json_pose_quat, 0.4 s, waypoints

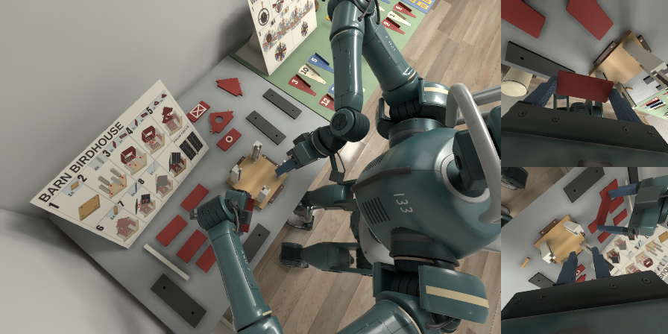R 346 -13 229, 42 24 -87, 62 63 47, 28. L 424 110 131, -29 -25 -92, 2 -97 25, 96. Base. Camera 443 249 819, -1 -38 -92, -97 -21 10
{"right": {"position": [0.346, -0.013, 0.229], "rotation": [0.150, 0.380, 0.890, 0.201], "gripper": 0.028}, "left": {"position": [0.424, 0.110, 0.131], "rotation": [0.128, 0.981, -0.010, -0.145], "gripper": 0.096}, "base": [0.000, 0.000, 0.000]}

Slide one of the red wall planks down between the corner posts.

{"right": {"position": [0.347, -0.021, 0.244], "rotation": [0.113, 0.407, 0.874, 0.242]}, "left": {"position": [0.413, 0.084, 0.152], "rotation": [0.169, 0.951, 0.093, -0.240], "gripper": 0.086}}
